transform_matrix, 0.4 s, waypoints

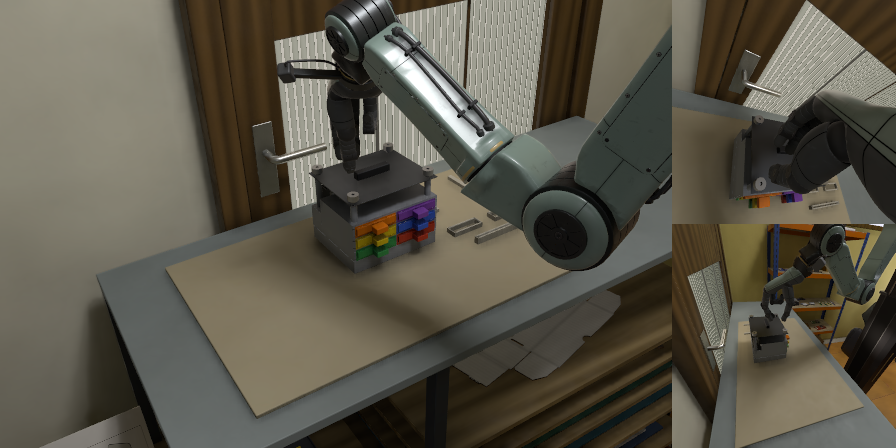R 587 230 208, -2 1 -100, 97 -26 -2, 26, tips 19 34 149, 31 78 150, 8 78 149, -13 49 78. Base. Camera -287 491 654, 82 -22 -53, -29 -95 -6
matrix: 0.259 0.966 -0.021 0.587 0.966 -0.259 0.007 0.230 0.002 -0.022 -1.000 0.208; gripper: 0.026; thumb: 0.019 0.034 0.149; index: 0.031 0.078 0.150; middle: 0.008 0.078 0.149; ring: -0.013 0.049 0.078
base: 0.000 0.000 0.000

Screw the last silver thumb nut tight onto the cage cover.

matrix: 0.129 0.991 -0.023 0.569 0.992 -0.129 0.003 0.222 0.000 -0.023 -1.000 0.205; gripper: 0.025; thumb: 0.019 0.034 0.148; index: 0.030 0.078 0.149; ring: -0.013 0.048 0.079
